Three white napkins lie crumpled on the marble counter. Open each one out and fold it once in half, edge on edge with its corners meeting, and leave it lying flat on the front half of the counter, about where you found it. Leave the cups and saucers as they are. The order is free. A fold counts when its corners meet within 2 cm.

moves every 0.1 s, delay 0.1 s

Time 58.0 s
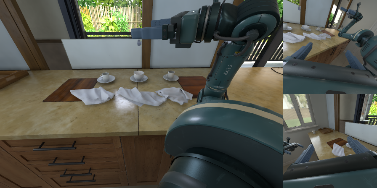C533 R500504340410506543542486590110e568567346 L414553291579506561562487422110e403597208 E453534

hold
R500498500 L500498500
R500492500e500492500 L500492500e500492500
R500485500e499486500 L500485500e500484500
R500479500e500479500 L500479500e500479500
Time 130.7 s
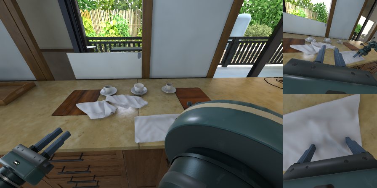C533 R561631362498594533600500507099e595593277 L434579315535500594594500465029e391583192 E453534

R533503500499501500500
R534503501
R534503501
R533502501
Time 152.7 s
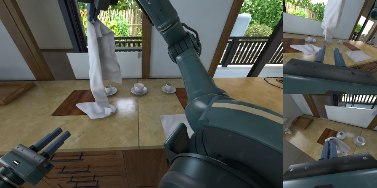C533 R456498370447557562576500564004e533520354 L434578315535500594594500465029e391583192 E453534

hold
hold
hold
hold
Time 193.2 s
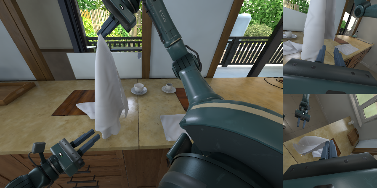C533 R461512365427564476431430521002e540537357 L455593323558500581581500442027e389575213 E453534

hold
hold
hold
hold
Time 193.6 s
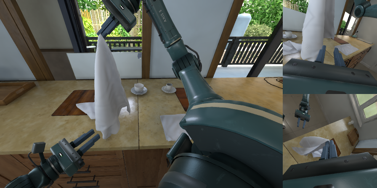C533 R461512365427564476431430521002e540537357 L455592323558500581581500442027e389575213 E453534

hold
hold
hold
hold
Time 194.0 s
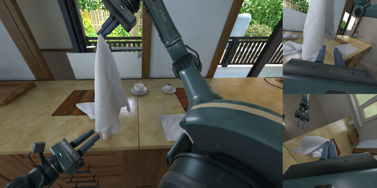C533 R461512365427564476431430521002e540537357 L455592323558500581581500442027e389575213 E453534

hold
hold
hold
hold
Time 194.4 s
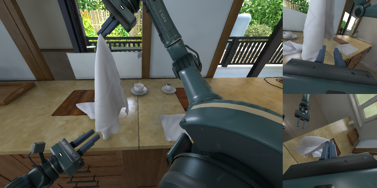C533 R461512365427564476431430521002e540537357 L455592323558500581581500442027e389575213 E453534

hold
hold
hold
hold
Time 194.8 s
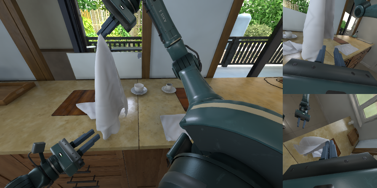C533 R461512365427564476431430521002e540537357 L455592323558500581581500442027e389575213 E453534

hold
hold
hold
hold
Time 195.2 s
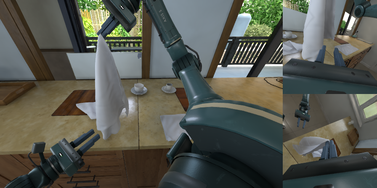C533 R461512365427564476431430521002e540537357 L455592323558500581581500442027e389575213 E453534

hold
L507501502500498500497
L513501504500496500500
L510501503
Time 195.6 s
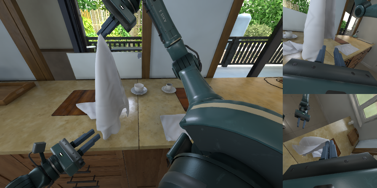C533 R461512365427564476431430521002e540537357 L456593323558500582582500442027e390577213 E453534

Le501500503
L500500500e496490505
Le495489505
L501500500e495487506
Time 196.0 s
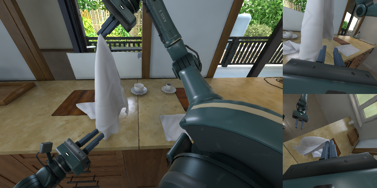C533 R461512365427564476431430521002e540537357 L458593324555500583583500445024e392580213 E453534

Le495484508
L501500500e494480510
Le494476512
L502500501e496479512
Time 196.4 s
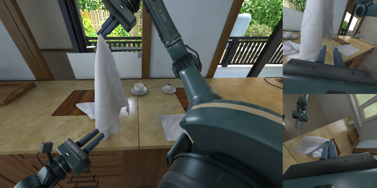C533 R461511365427564476431430521002e540536357 L458593324555500583583500445024e388570218 E453534

L511500504500497500500e504501509
L521501506500494500500e510516510
L525502507500493499500
L529502513500491499500
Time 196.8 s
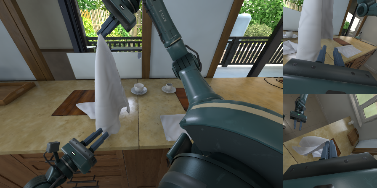C533 R461511365427564476431430521002e540537357 L464593326550500587587500450024e392572224 E453534

L534503520500487500500
L531504528499486501500
L523503533499488501500
L515501532500492500500
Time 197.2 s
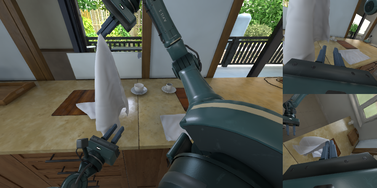C533 R461511365427564476431430521002e540536357 L477594336534500594594500466024e403573242 E453534

L510500527500495500500
L506500522
L505500517
L503500512
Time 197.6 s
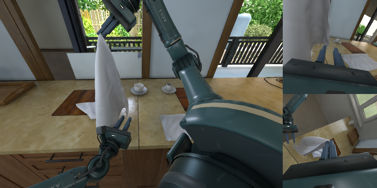C533 R461511365427564476431430521002e540536357 L482594348527500596596501473024e411574249 E453534

L502500508
L502500504
L500500502
hold
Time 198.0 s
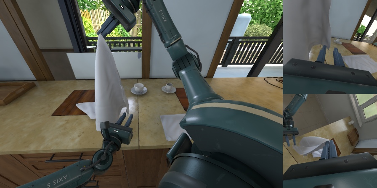C533 R461511365427564476431430521002e540536357 L483594351528500596596501472024e412574250 E453534

hold
hold
hold
L501500505500500500496
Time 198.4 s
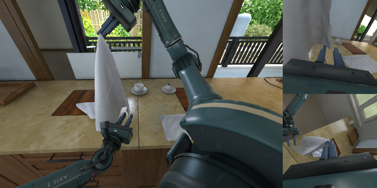C533 R461511365427564476431430521002e540536357 L482594351528500596596501472024e412574250 E453534

L501500510500500500486
L501500508
hold
hold
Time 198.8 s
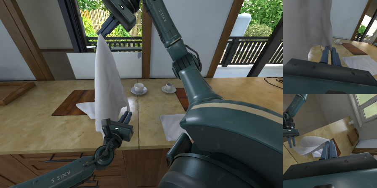C533 R461511365427564476431430521002e540536357 L483594354528500596596501472010e414574252 E453534

L500500499500500500490
hold
L500501500
hold
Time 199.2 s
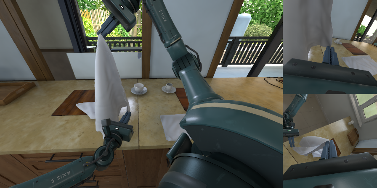C533 R461511365427564476431430521002e540536357 L483594354528500596596501472002e414574252 E453534

hold
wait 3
R503499502500501500500 L500497498499500500500
R507499505500503499500 L501493496498500500500
R512498508499506499500 L501489493497501501500
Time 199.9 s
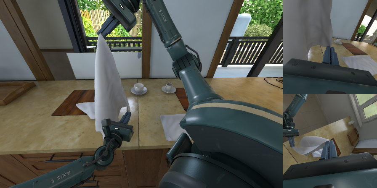C533 R462511366427564477432430522002e541536357 L483593353527501596596500473002e413572252 E453534

R516497511498508498500 L502485491496501501500
R521496515498510498500 L503480488495501501500
R526496519497512497500 L503476485494501502500
R531496521497515497500 L503472483493502503500e491453504
